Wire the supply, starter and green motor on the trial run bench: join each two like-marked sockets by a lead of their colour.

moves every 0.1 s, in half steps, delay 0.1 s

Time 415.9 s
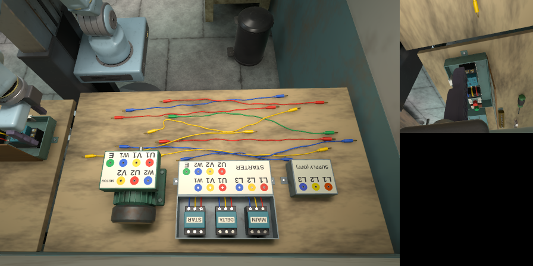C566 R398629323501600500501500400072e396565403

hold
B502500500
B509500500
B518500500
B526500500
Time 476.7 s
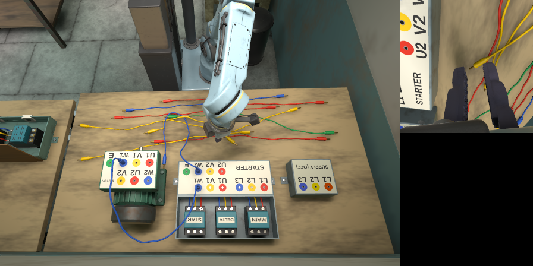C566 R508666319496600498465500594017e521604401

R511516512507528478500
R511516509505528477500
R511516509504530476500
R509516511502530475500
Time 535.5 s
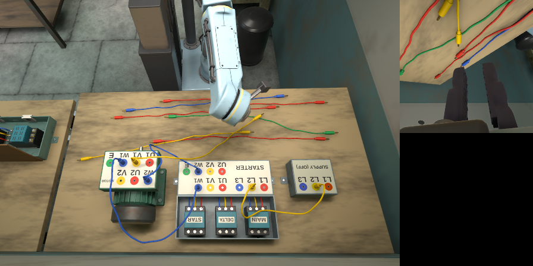C566 R530664339532588536426500567017e505603401

R547550516520520477500
R539550514521522475500
R531546511519522474500
R525540509515520477500
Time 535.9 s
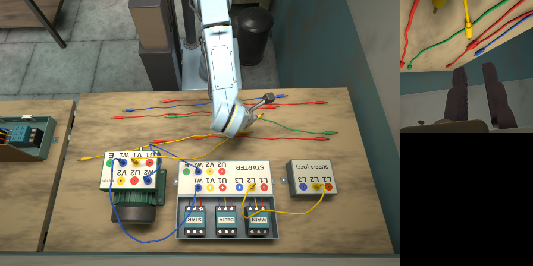C566 R539675342553574542438500578017e504606396

R517532507513516480500
R512522503510512485500
R506514502507508490500
R503508502503504495500
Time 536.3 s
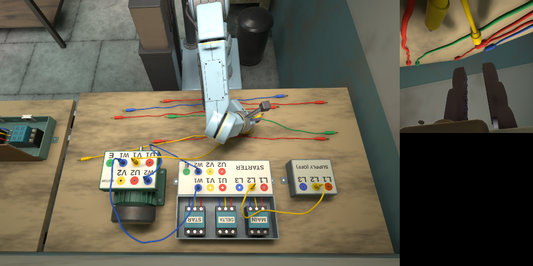C566 R543681343567562542447500585017e502608392

hold
hold
hold
R504506505500498500503
R508514513499498502500
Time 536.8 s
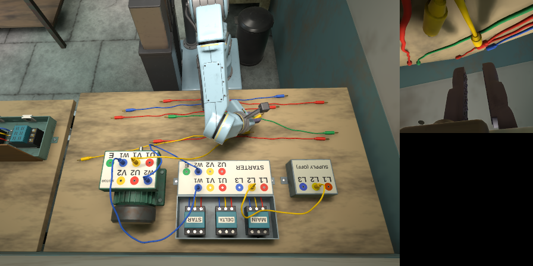C566 R543682343568561541448500585017e502608391

R512522518498498503500
R513526520498498503500
R508524513
R503520507499500502500
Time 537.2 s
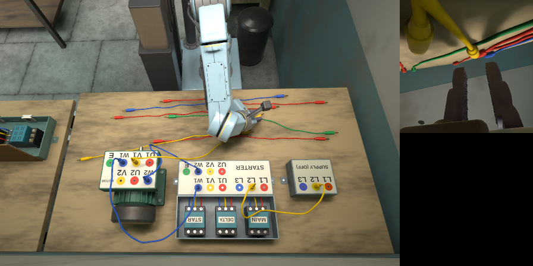C566 R545687347566562542447500585020e503608392

R501516503
R500512500
hold
hold
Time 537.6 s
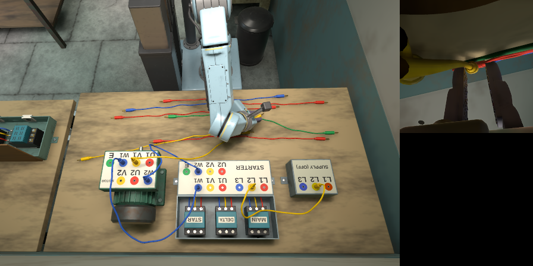C566 R546690348566563542447500585020e504608391

hold
R500500500500500500480
hold
hold
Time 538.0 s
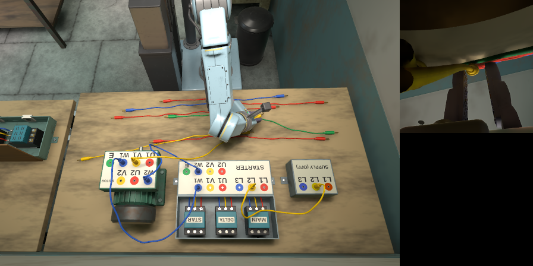C566 R546690348566563542447500585016e504608391

hold
hold
hold
hold
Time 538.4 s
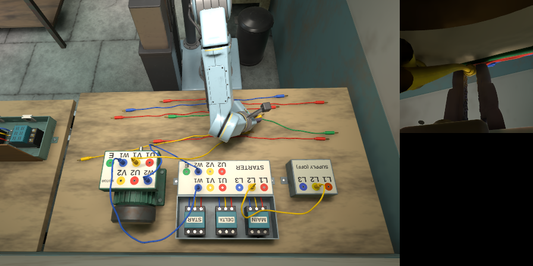C566 R546690348566563542447500585010e504608391

hold
R501492498498498503500
R499482497496496507500
R496466495492490512500
R492450490490486515500
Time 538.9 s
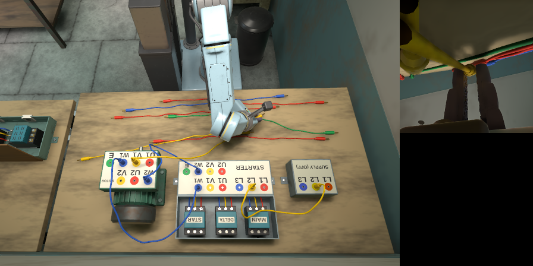C566 R546688347564565541445500584010e504608392

R489436483485484519500
R487426480483482522500
R486420474482480524500
R485424468480480523500e503494509
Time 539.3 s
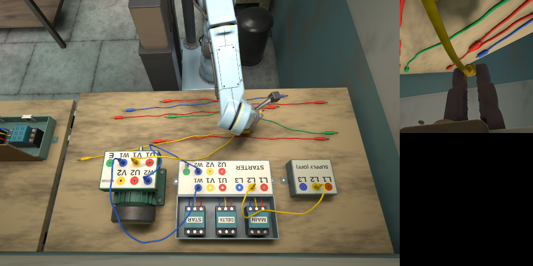C566 R543675344548578541435500576010e507605398

R482426462480480520500
R480428458478480519500
R480434451477480521500
R479436445477480521500
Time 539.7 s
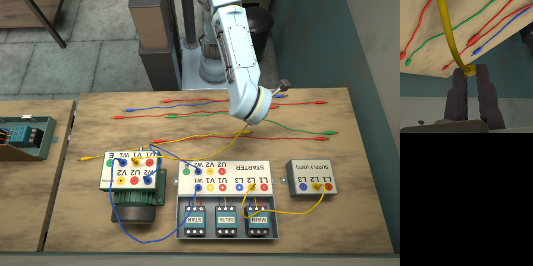C566 R540658336529590533425500566010e508604399

R476442441476480518500
R476446439476478515500
R475452433476478515500
R474456430475480517500
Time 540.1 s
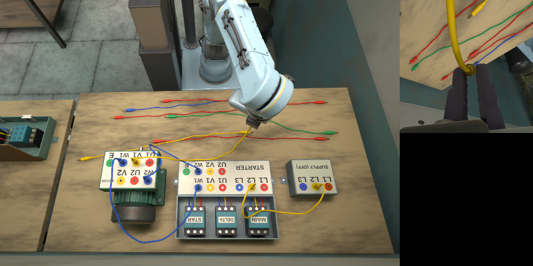C566 R535645323512597519415500553010e510607392

R470460430473480516500
R466464428472480513500
R460470426472480510500
R457480426472480510500
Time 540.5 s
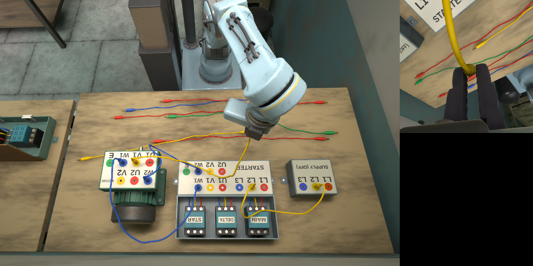C566 R528635308500600500408500539010e513613383

R451494429472480510500
R445508435470480509500e465502499
R443524445470480506500e448486521
R443538455470480506500e444478535
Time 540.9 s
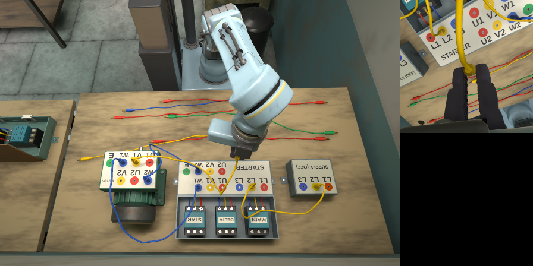C566 R518634293494598479403500525010e509616378

R453550466472480506500
R460556476474482502500
R468562486473484501500
R477568495473482501500
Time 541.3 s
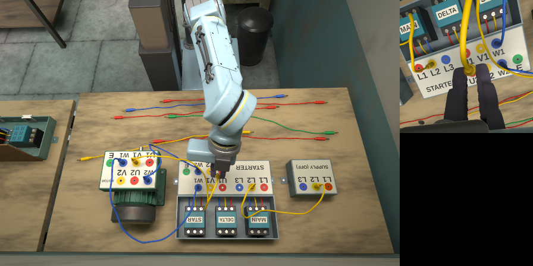C566 R507643285495591458401499510010e498612386

R488568504474482500500
R495570508475484498500
R498566511477484499500
R500556507484488499500
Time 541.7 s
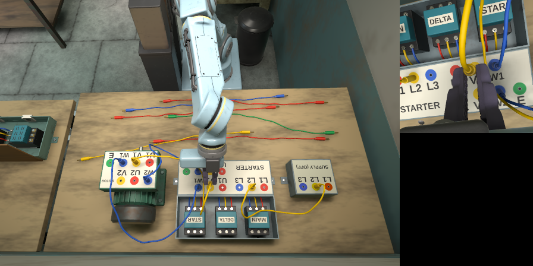C566 R503658284501580441400500497010e493608395

R501546506489492498500
R502534504494496498500
R501522503
R500512500
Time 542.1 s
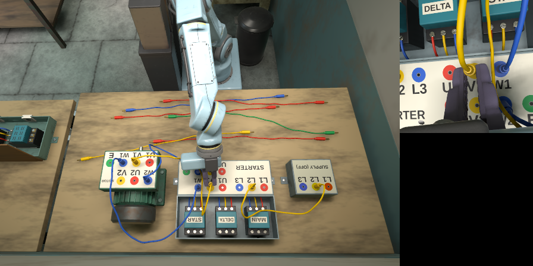C566 R503668285506574434400500491010e490607397

R500508500
hold
hold
R500500500
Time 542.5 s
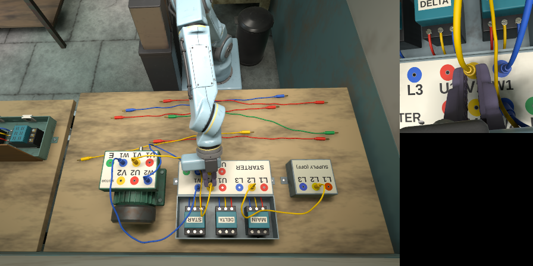C566 R503670286506574433400500491010e490607397

R500502500
R500506500
R499510502
R499510502
R500510500
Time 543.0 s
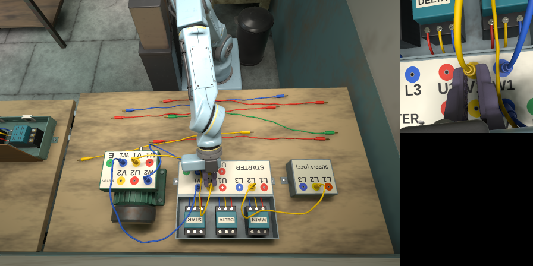C566 R503672286506574433400500491010e490607397

R500508500
R500506500
hold
hold
R500504500
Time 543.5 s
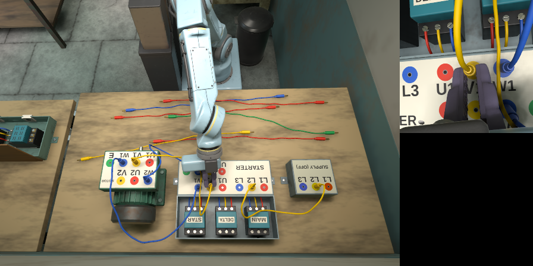C566 R503673286506574433400500491010e491608396

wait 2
R500508500
R500514500
R500522500
R500524500
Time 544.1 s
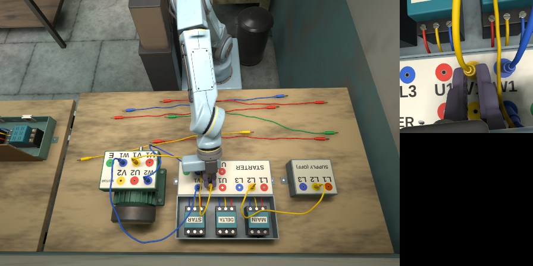C566 R503674286506574433400500491010e491608396

R500526500
R500522500
R500522500
hold
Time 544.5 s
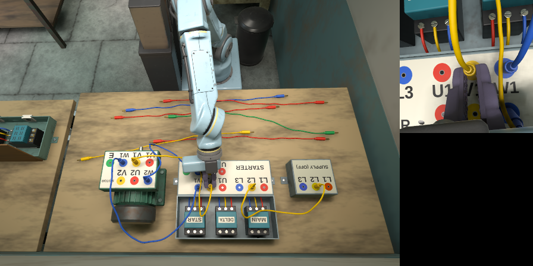C566 R503676286506573432400499491010e491608395

hold
R500516500
R500510500e489504495
R500502500
R500498500
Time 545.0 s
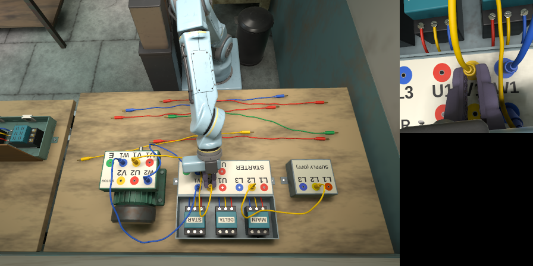C566 R503676286506574433400499491010e490608395

R500496500
hold
hold
R500496500500500500510
R500496500500500500507
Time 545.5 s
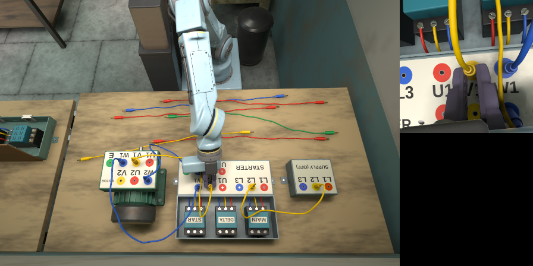C566 R503676286506575434400500491010e490608395

hold
R499502502
R499500502
R501498503
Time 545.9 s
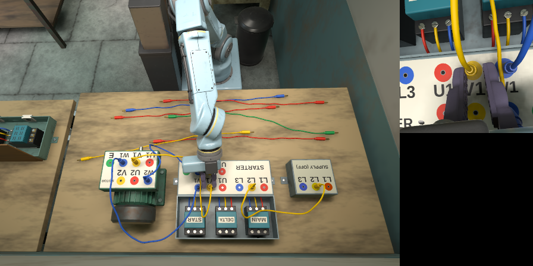C566 R503675286506575434400500491017e490608395

R501492506
R501482513
R501470524500498500500
R499462535502496501500
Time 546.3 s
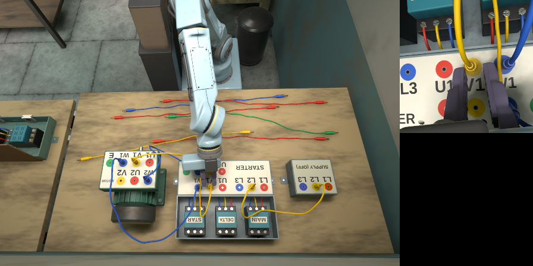C566 R503673287506575434400500491017e490607397

R494460542509492501500
R494464546515486503500
R490472548519482503500
R488480544523478505500
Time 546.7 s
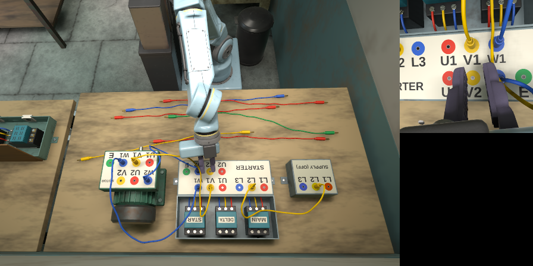C566 R502665296509578439401499485017e489604406

R483486544526474505500
R485490545527474506500
R483494544526474508500e482504502
R483498544524474511500e483504501
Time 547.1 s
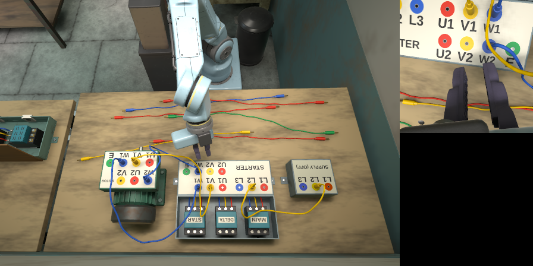C566 R499661306515589456406500467017e486603409

R479502543524476511500
R481502543526476512500
R478504541524476514500
R479506543522474514500
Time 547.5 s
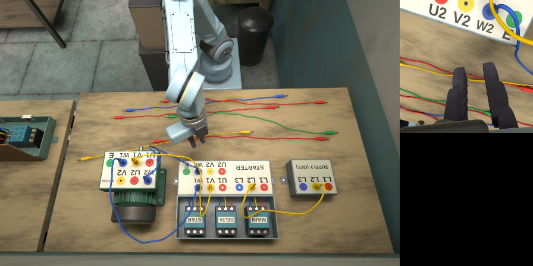C566 R495661316514596476414500450017e483604409

R477508542521474516500
R478508541522476517500
R478510541521476519500
R478510541518474519500
